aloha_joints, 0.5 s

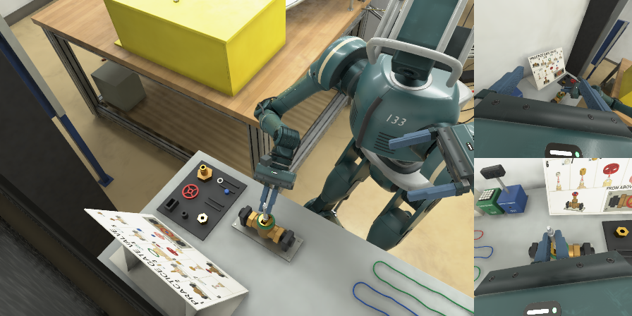R joints 39 27 -48 127 -154 77 32, 467 -12 154, 67 48 -57, 59 -81 0, 11. L joints 38 93 34 139 -71 67 36, 297 224 497, 85 -46 -26, -48 -88 -3, 110. Torso joints 409. Base. Camera 716 440 1077, -23 -56 -79, -87 49 -10
[0.662, 1.620, 0.587, 2.426, -1.242, 1.164, 0.634, 1.00, 0.686, 0.463, -0.844, 2.221, -2.690, 1.337, 0.550, 0.10, 0.409, 0.000, 0.000, 0.000]

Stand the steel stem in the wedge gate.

[0.662, 1.620, 0.587, 2.426, -1.242, 1.164, 0.634, 1.00, 0.660, 0.471, -0.854, 2.212, -2.712, 1.305, 0.547, 0.00, 0.409, 0.000, 0.000, 0.000]
